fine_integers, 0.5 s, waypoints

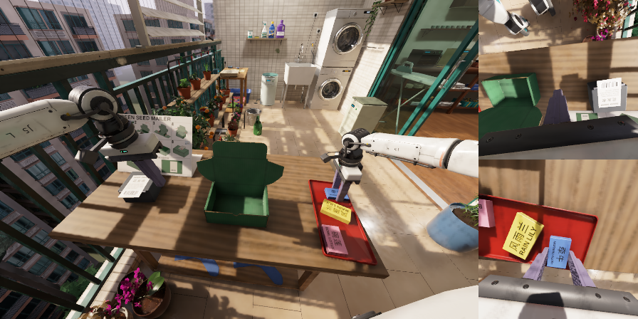R 442 -553 841, -6 -12 -99, 89 -46 0, 49. L 560 100 1002, 8 -18 -98, 36 92 -14, 0. Base. Head -18 38. Camera 152 -27 1363, 75 -24 -62, -31 -95 0
44214,-55288,84069,26131,15979,-1837,4912,55997,9990,100193,5526,29715,-2512,0,0,0,0,-3140,6647

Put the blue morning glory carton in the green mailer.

44226,-55298,89293,26080,16110,-1865,4721,56098,9931,100122,5526,29715,-2513,21,-11,0,1,-3118,6640
